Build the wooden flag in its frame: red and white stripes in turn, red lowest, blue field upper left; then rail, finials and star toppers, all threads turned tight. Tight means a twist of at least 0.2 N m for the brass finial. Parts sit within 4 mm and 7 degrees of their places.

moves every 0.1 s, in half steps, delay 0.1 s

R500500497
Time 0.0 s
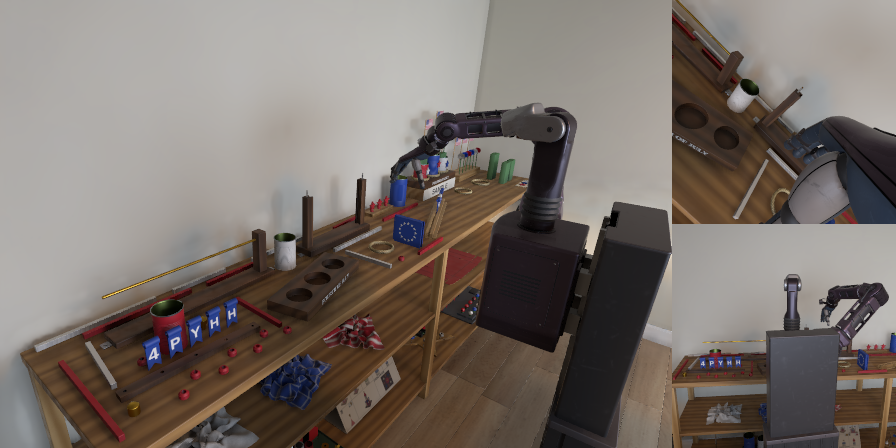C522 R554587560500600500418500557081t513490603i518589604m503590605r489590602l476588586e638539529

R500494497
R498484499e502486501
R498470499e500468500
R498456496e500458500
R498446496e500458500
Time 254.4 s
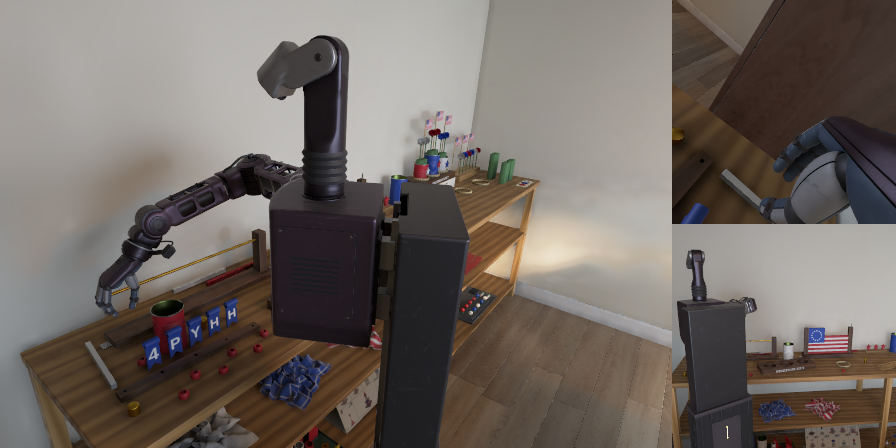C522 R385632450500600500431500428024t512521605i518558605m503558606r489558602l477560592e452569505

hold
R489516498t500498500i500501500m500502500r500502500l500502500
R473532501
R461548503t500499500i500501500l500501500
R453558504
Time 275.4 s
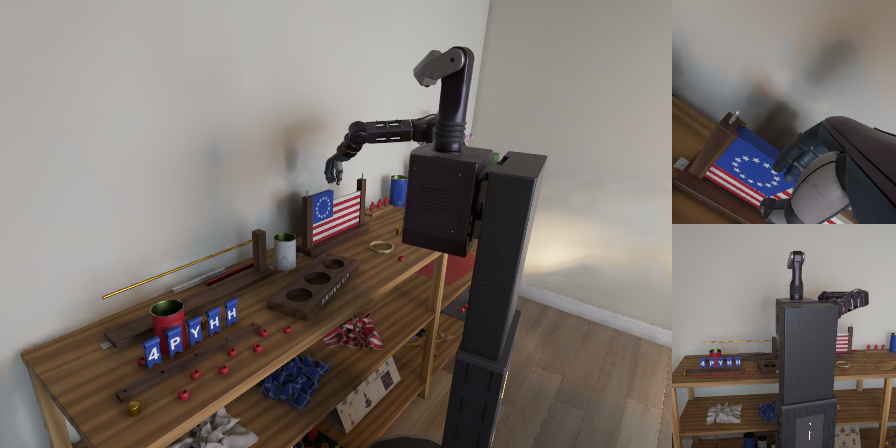C522 R494604614501600494428505569024t512521604i518558605m503558605r490558602l477560592e584554601

B505529561
B504524549
B503518537
B501510521
B501505510
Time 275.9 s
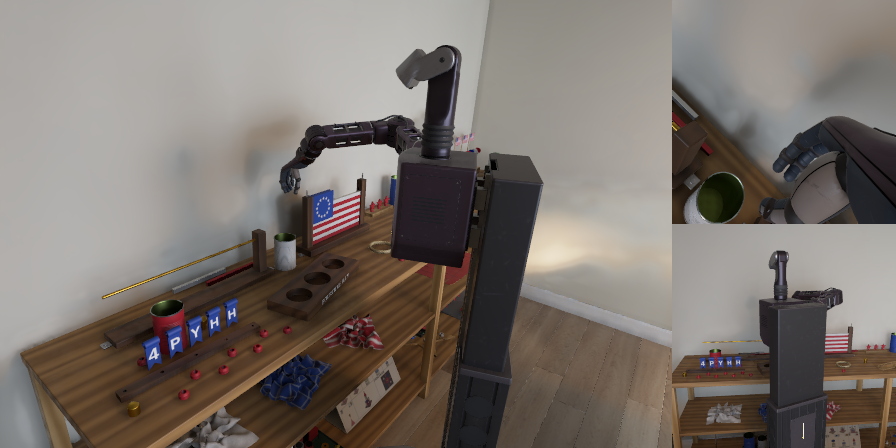C522 R463604585502600495416505554024t512521604i518558605m503558605r490558602l477560592e550555588

B504506513
B509513528
B513521545
B516527558
B518530565
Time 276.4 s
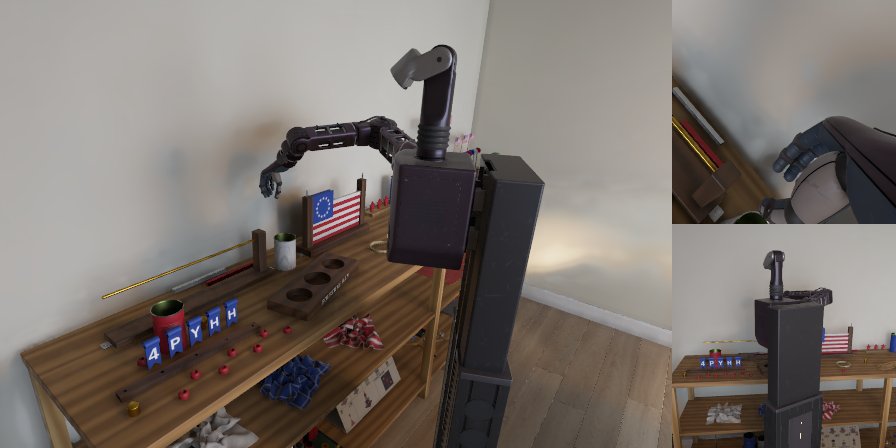C522 R446604569502600494411504544024t512521604i518558605m503558605r490558602l477560592e534555581

B518531568
B518530565
B516528560
B513523549
B509516535
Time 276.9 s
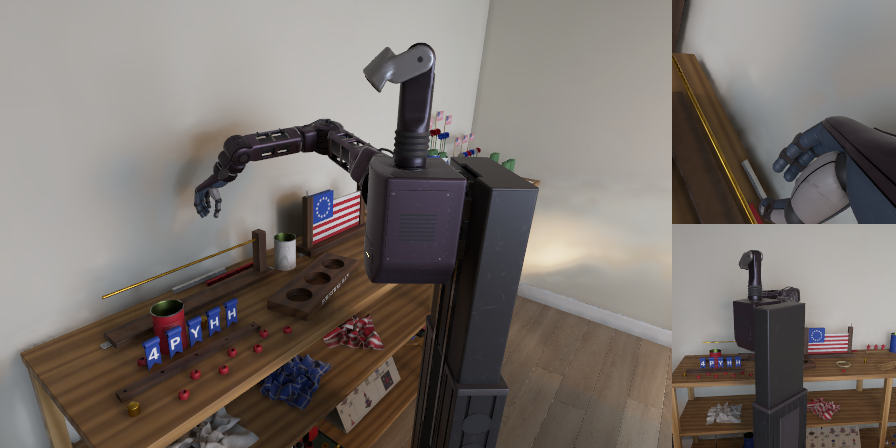C522 R411604523504600495403505522024t512521604i518558605m503558605r490558602l477560592e494555557

B506508519
hold
hold
hold
hold
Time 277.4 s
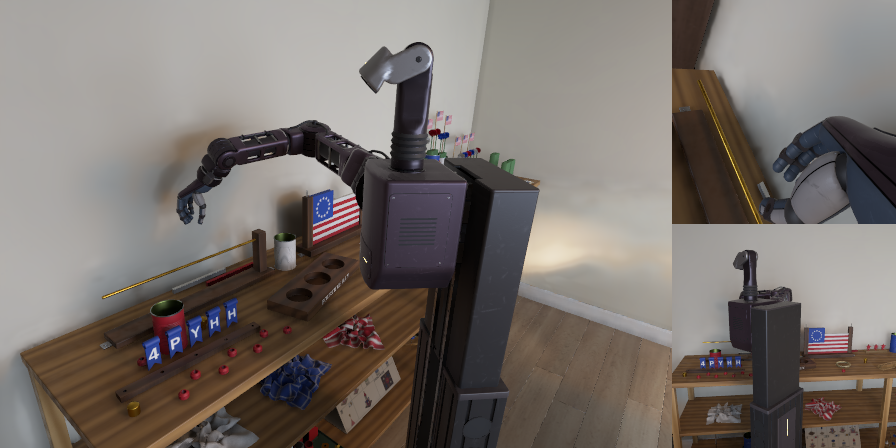C522 R406604515504600495402505517024t512521604i518558605m503558605r490558602l477560592e485555549

hold
hold
hold
hold
hold
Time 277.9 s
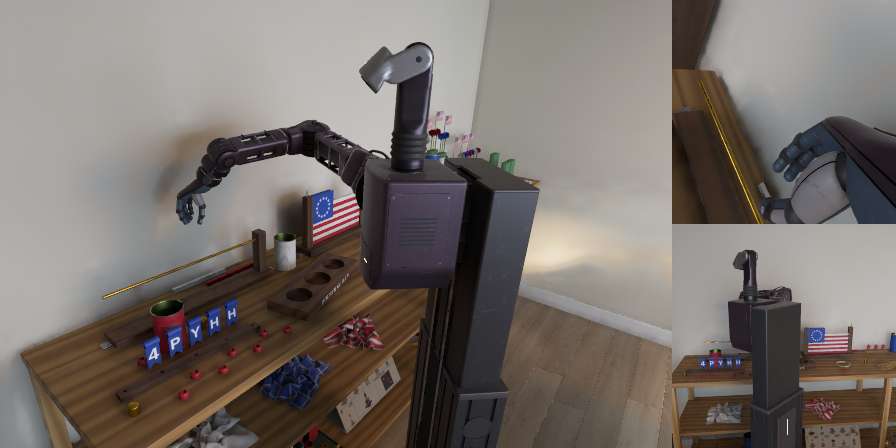C522 R406604514504600496402505517024t512521604i518558605m503558605r490558602l477560592e484555549

hold
R501512512500504498500t500501500r500499500l500499500
R502526528500508498500t501506499i499498500m500499500
R503540542500512496500t500501500i499500500m500501500
R503548552498516496500t500505499i500497499m500499500
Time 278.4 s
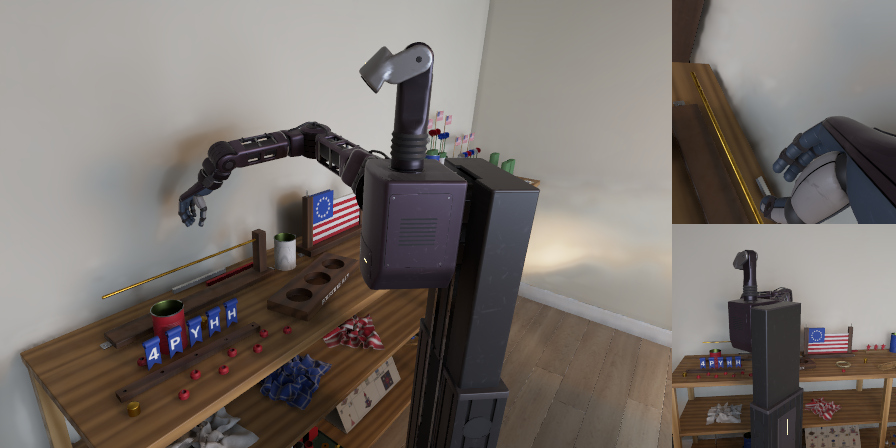C522 R406608518505600495402506521021t513524604i517557605m503557605r490557602l477559592e485556549

R502558562498518494500t500498500i501500500
R503564568498520494500
R503568572498522494500t500497501i500501501
R503572576497522492500
R503572580497522492500
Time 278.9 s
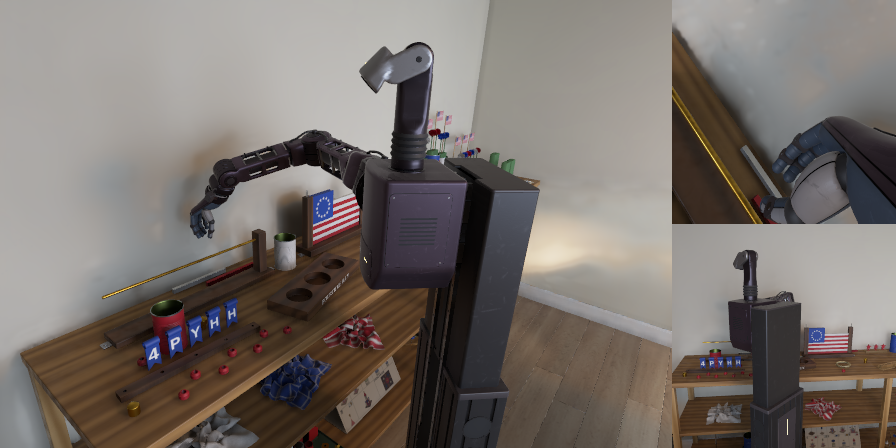C522 R407625536510599491408513538022t513522604i518557606m503557605r490557602l477559592e487561551

R503572578498522494500e487518493
R505572578496522494500e481516491
R509570576496520494500
R517566573498516496500
R526564566500512498500
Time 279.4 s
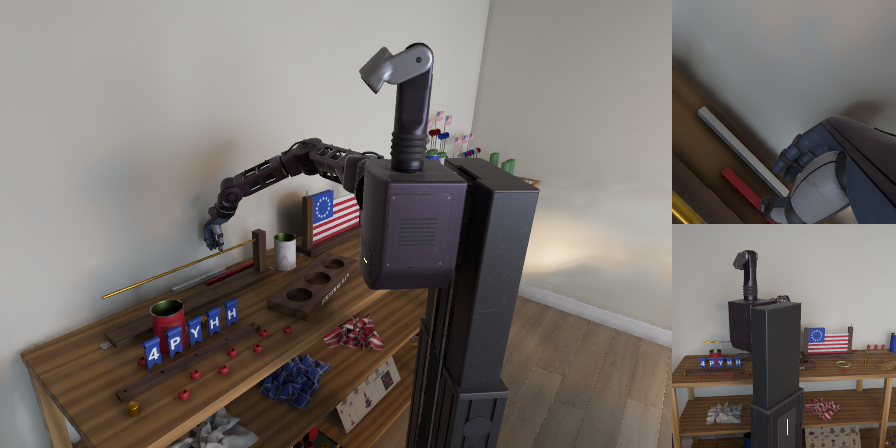C522 R408644557514598484418520554022t513522605i518557606m503557605r490557602l477559592e483567549

R529560548
R526556530
R517546513
R510538501
R506522498
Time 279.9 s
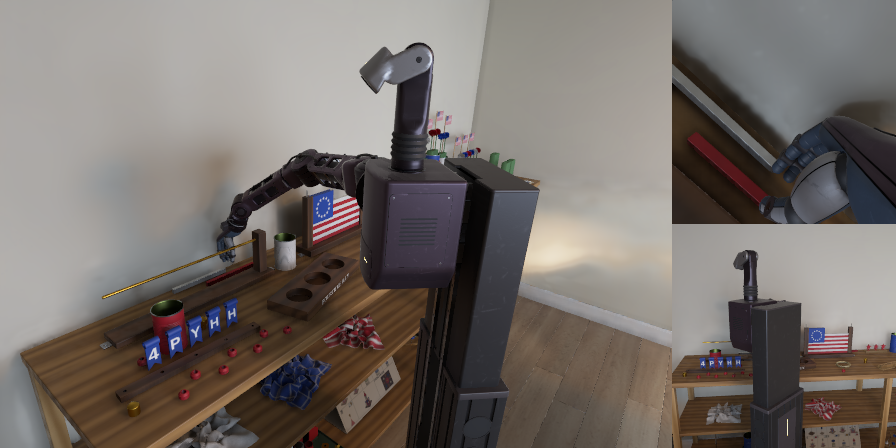C522 R414659567514598484420521557022t513522605i518557606m503557605r490557602l477559592e482575547

hold
hold
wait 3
R500498496
hold
hold
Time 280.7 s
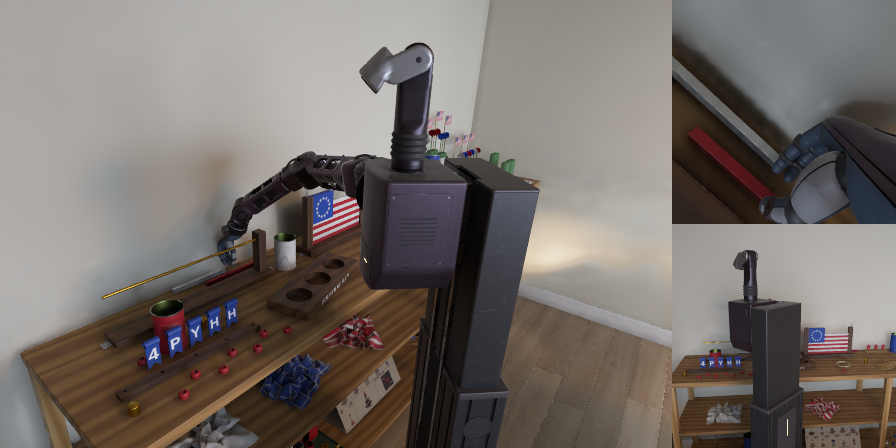C522 R414661567514598484420521557022t513522605i518557606m503557605r490557602l477559592e481577547

hold
R502512496500502500500t500501500i500499500m500499501r500499500l500499500
R504528494
R504534494m500499500
R504530496
R502524496
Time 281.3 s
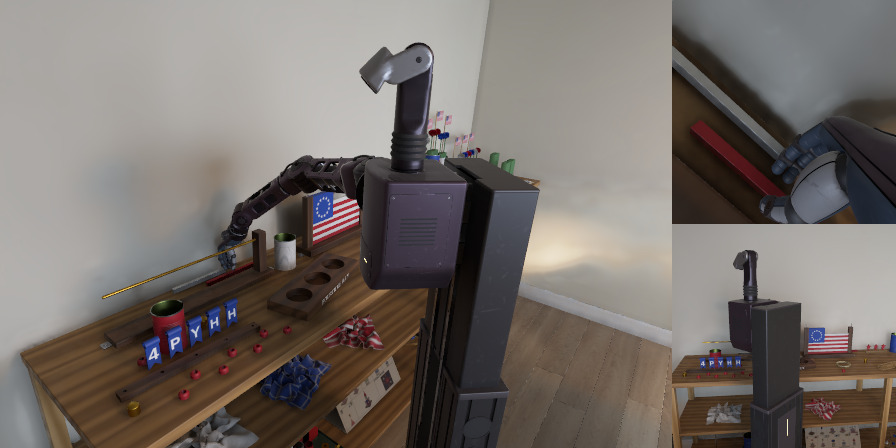C522 R414666566514598484421521557021t513523605i518556606m503556606r490556602l477558592e480580545

R502518498
R502508498500500502500
hold
hold
hold
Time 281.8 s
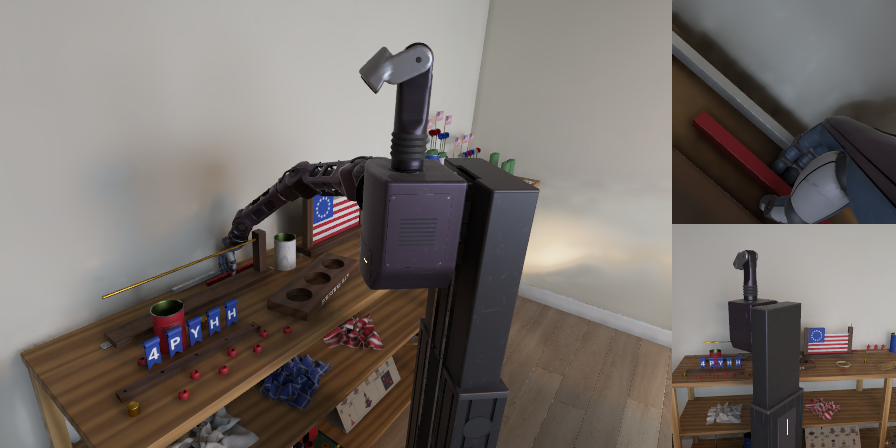C522 R414671566513598483421520557020t513523605i518555606m503555605r490556602l477558592e479583543

hold
Rt500505500i500494500m500495500r500496500l500494500
hold
Rt500505500i500494500m500495500r500496500l500494500
Rt500505499i500496499m500499500r500496500
Rt501516494i499491496m500497498r500493500l500495500
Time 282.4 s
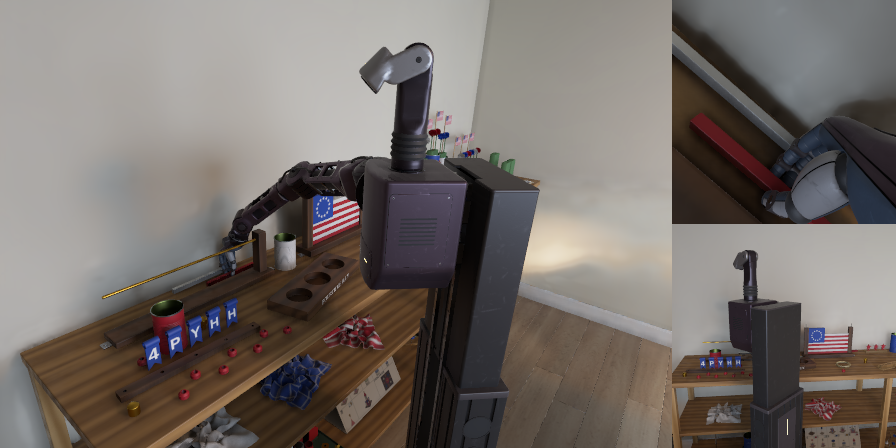C522 R414671566513598484421520557011t513527605i518550606m503550605r490552602l477551592e479583543

Rt503526489i499486494m501494497
R502492498t503523489r500497499
R502480496t502522490i499485494r500496498
R502468496m500495498
R499458492t501520491e507466512
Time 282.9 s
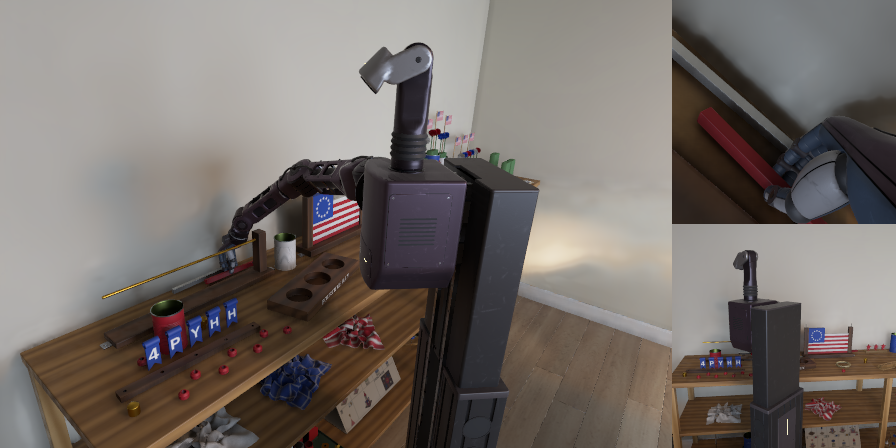C522 R414668566513598484421521557007t514531603i517551606m504550604r489548602l477547592e479582544

R495448488t501518492
R489442483t500517493i501485494m500496498r501498499
R484438475t500516494i501486495
R478434467t500515494i500487495m500497499
R471428458i499488495r500498499
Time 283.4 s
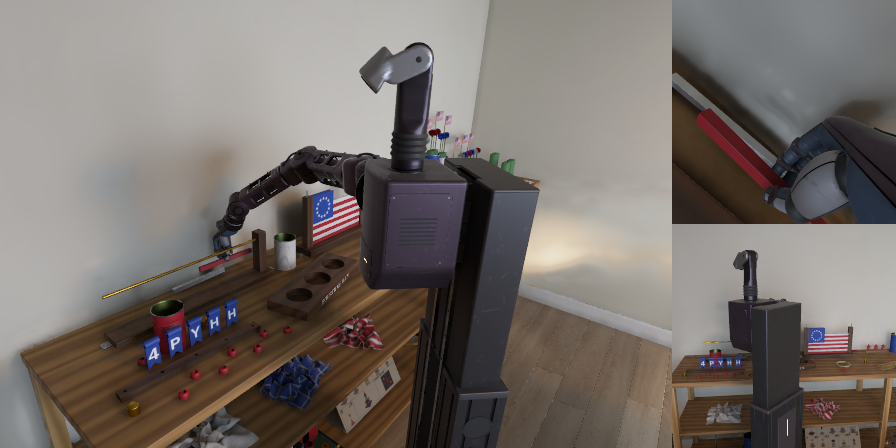C522 R411654562513598484421520557007t514530604i518550606m504549604r490548602l477547592e481573547

R465426450t499514495m500498499
R466426440500496500500i500489496
R471426430502492502500
R483428421502484504500e500466498
R496434414505476508500t500515494i499489496
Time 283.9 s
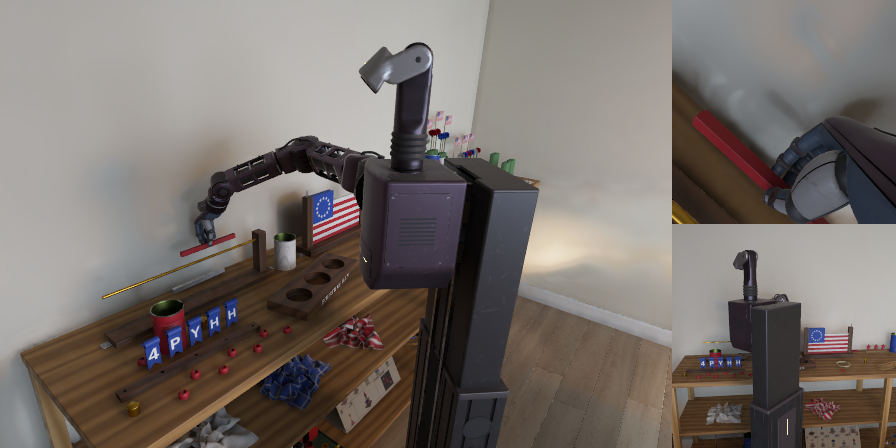C522 R402635547513598485418519554008t513530604i518550605m503550604r489548602l477547592e480565547

R508440407505472510500
R518448407505468510500t500516494m500497499
R522450406505466510500t500517493i499488495
R522452408505466512500t501518493i499487495
R520456414503468512500e508486503
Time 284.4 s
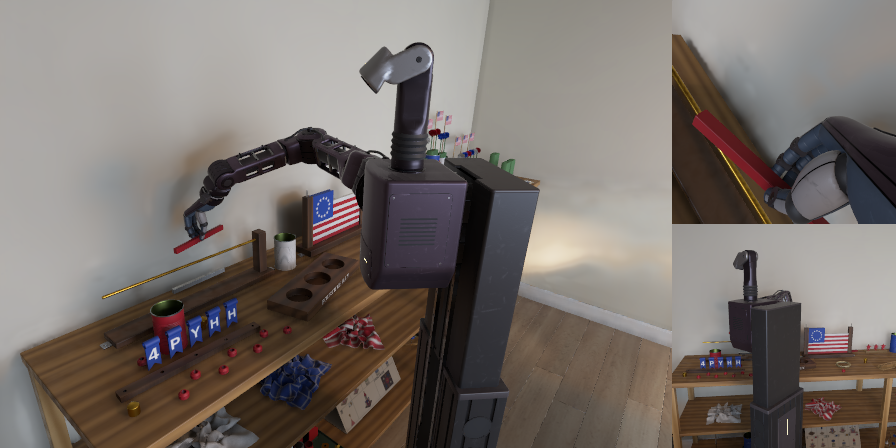C522 R405620523507600493405508530007t513530604i518550605m503550605r489548602l477547592e484559549

R519460423501472510500e500484498
R515466431501476508500t500517493i499488495
R512472443500480506500
R509480461500486504500
R505490482
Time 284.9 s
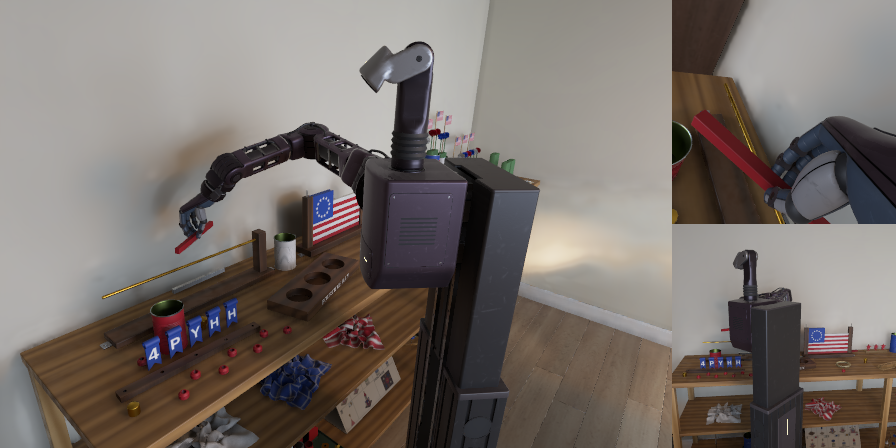C522 R409611506500600496400500508007t513530604i519550605m503550605r489548602l477547592e484556549

hold
hold
R502500500
B499498498
R502500498500498500500 B495493493
B488486486
